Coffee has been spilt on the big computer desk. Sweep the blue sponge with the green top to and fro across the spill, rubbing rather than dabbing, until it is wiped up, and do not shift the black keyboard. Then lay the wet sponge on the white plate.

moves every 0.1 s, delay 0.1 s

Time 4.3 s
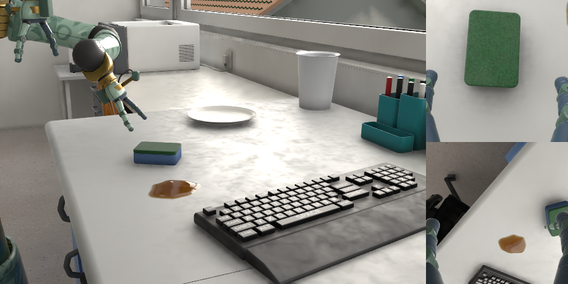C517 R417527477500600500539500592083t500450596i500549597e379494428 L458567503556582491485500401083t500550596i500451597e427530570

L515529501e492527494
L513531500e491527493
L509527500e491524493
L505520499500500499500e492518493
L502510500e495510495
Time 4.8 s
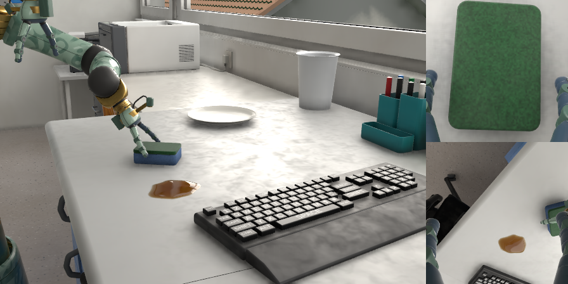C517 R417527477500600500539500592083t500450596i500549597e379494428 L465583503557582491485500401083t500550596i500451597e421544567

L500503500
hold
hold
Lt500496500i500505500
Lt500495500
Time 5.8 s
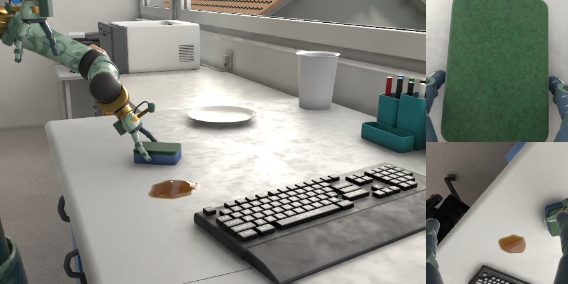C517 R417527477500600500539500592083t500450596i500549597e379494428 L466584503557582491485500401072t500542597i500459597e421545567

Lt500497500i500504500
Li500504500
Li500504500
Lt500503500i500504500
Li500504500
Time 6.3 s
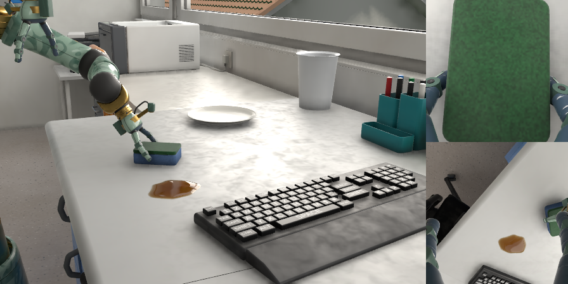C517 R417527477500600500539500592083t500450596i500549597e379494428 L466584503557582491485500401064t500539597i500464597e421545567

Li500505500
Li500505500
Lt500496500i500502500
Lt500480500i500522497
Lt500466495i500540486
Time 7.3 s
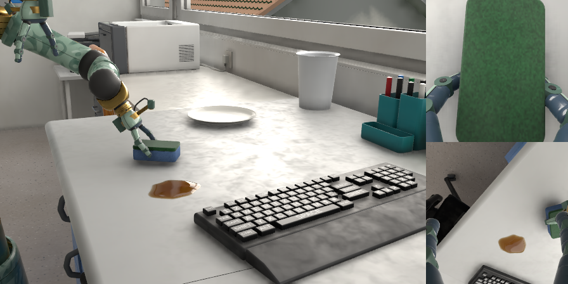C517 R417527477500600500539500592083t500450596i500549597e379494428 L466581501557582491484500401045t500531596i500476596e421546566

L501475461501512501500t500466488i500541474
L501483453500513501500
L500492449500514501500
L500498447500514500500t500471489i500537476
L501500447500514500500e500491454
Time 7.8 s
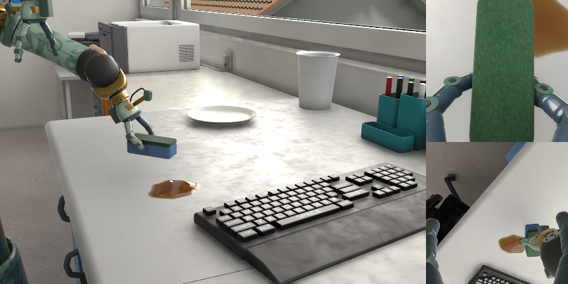C517 R417527477500600500539500592083t500450596i500549597e379494428 L466573478552583479462500407031t500524595i500483595e424543549

L501504448500514500500i500534478e496490454
L501508452499514499500t500471488i500535476e492492455
L500517462499512498500t500466482i500538470
L500522473499510498500
L499523483499506499500
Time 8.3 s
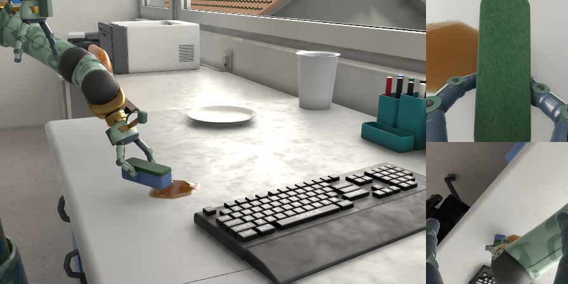C517 R417527477500600500539500592083t500450596i500549597e379494428 L467580452546582466440500420026t500521595i500485595e420540524

L499518491
L499510497500501500500
hold
Lt500470484i500539469
hold
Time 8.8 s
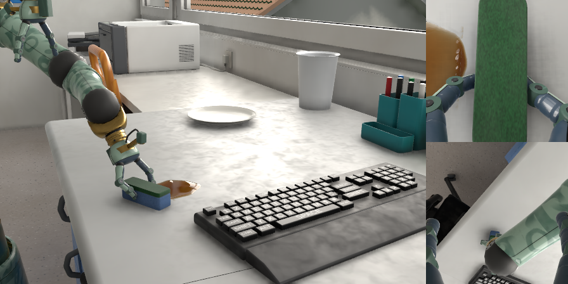C517 R417527477500600500539500592083t500450596i500549597e379494428 L467585449545582464438500422025t500520595i500484595e418541520

L500500503
L507500509
L516501517
L520501524
L521501529
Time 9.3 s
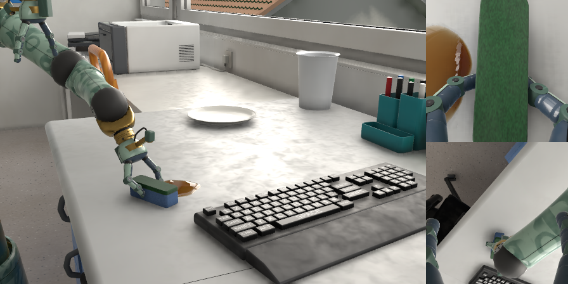C517 R417527477500600500539500592083t500450596i500549597e379494428 L472585453545582464437500422025t500521595i500485595e419541521

R499500501 L522501532
L522501533
L522501532
L521501531
L518500528
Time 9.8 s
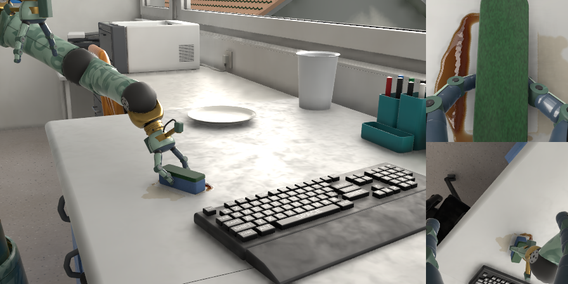C517 R417527477500600500539500592083t500450596i500549597e379494428 L485585469545582464437500422025t500521595i500485595e423541531

L512500523e505496509
L496501510e503500511
L479501496
L471501482
L471501472
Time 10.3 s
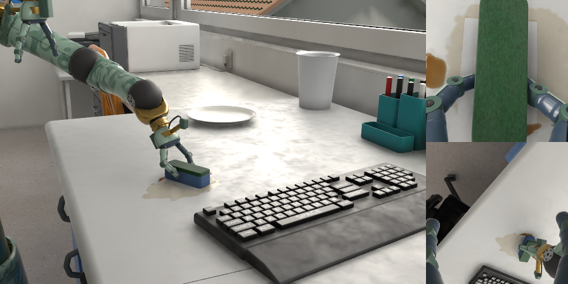C517 R417527477500600500539500592083t500450596i500549597e379494428 L481585471545582464438500422025t500520595i500484595e424542536

R499499500 L472501468
L473501468
L476501471
L481501478
L498501494
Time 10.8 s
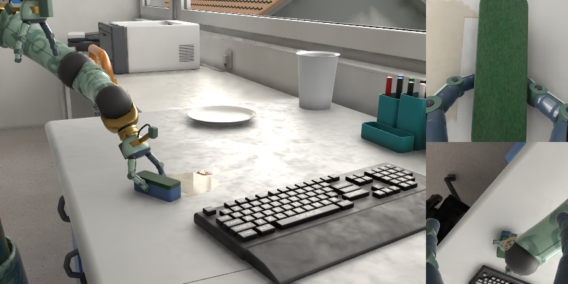C517 R417527477500600500539500592083t500450596i500549597e379494428 L470585456545582464438500422025t500520595i500484595e420543526

L516501511
L526501526
L528501535e509495517
L527501539
R499499501 L527501539
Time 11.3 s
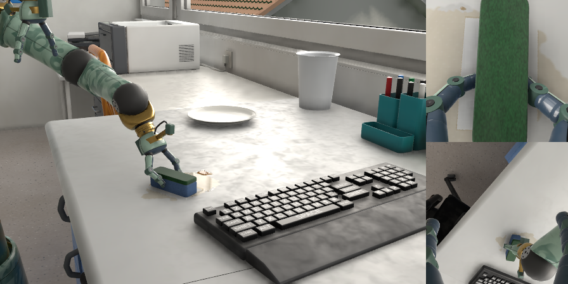C517 R417527477500600500539500592083t500450596i500549597e379494428 L480585465545582464437500422025t500520595i500485595e422541530

L524501535
L519500527
L510500503
L500501479
L486501466
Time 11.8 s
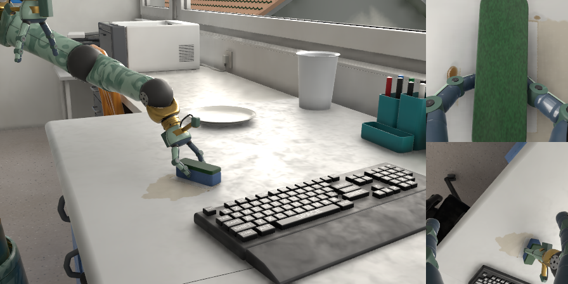C517 R417527478500600500539500592083t500450596i500549597e379494428 L490585474545582464438500422025t500520595i500484595e424539534

L475500464
L470500464
L470501465
L472501469
L477501477
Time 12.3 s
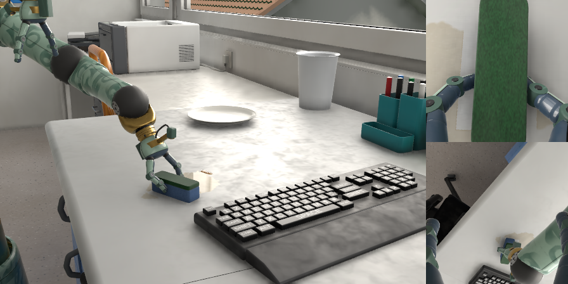C517 R417527477500600500539500592083t500450596i500549597e379494428 L478585455545582464438500422025t500520595i500484595e419538520

L489501499
L502501521e511505524
L515501535
L523501539
L525501539
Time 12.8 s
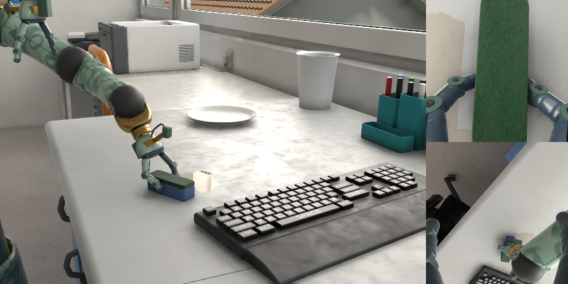C517 R417527477500600500539500592083t500450596i500549597e379494428 L479585460545582464437500422025t500520595i500485595e421539524

L525501538
L523501535
L519501530
L511500519
L503500509
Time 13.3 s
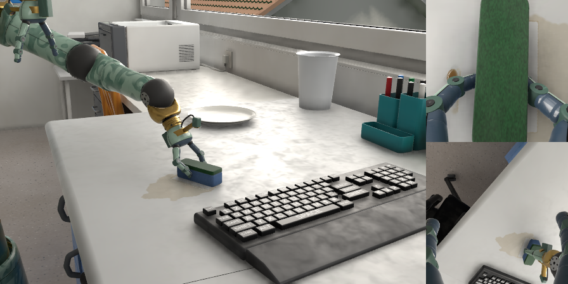C517 R417527477500600500539500592083t500450596i500549597e379494428 L491585476545582464437500422025t500520595i500485595e424539533

hold
hold
L508501515
L516499525
L512489524
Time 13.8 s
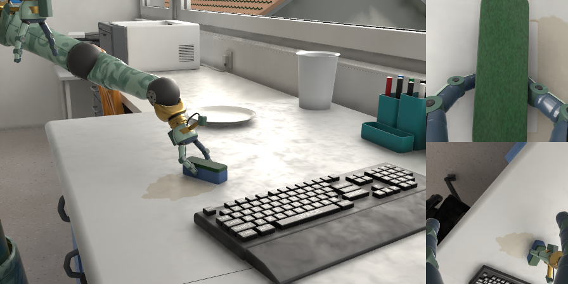C517 R417527477500600500539500592083t500450596i500549597e379494428 L494585480545582464437500422025t500520595i500485595e425538533

L504477519500499500500
L499468523500496501500
L499467533501492502500e507491536
L500477543501489502500e505492538
L501488549501489502500
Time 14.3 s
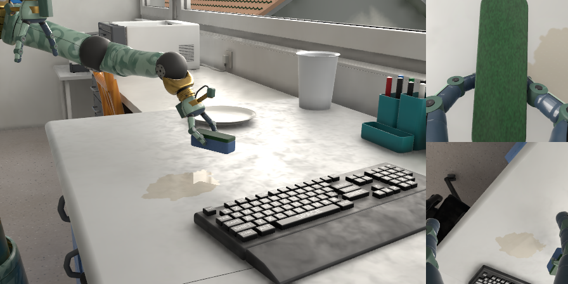C517 R417527477500600500539500592083t500450596i500549597e379494428 L497572497547583470446500416025t500520595i500485595e428534551

L501495552501489501500
L501498553501489501500
L502499552500488501500
L502499552500488501500
L501499552501489500500
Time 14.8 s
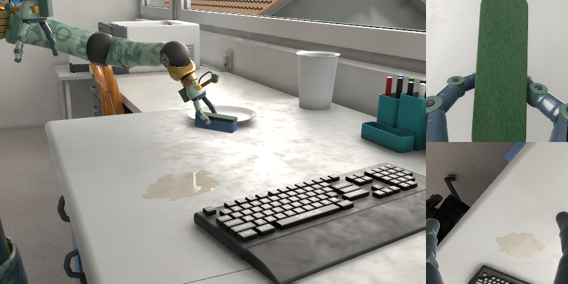C517 R417527477500600500539500592083t500450596i500549597e379494428 L499571525550584481465500406025t500520595i500485595e425534570

L501499552501489500500
L501499552500489500500e492494523
L502499552500489500500e492493521
L502499552500489499500e492495519
L502499552500488499500e491495517
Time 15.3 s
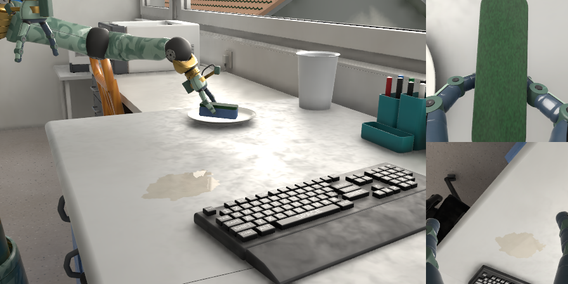C517 R417527478500600500539500592083t500450596i500549597e379494428 L500571551553584491483500401025t500520595i500485595e421532581

L501498552500488498500
L501500551500489498500
L502504549500489498500
L502510546500489498500
L500517537500492498500
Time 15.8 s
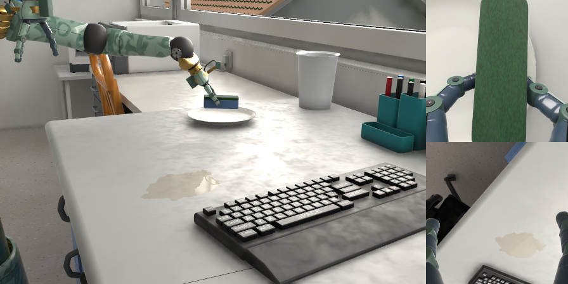C517 R417527477500600500539500592083t500450596i500549597e379494428 L502573581556583503506500400025t500520595i500485595e416530590

L499522526501495499500
L499522516501497499500
L499518509
L499509504
hold
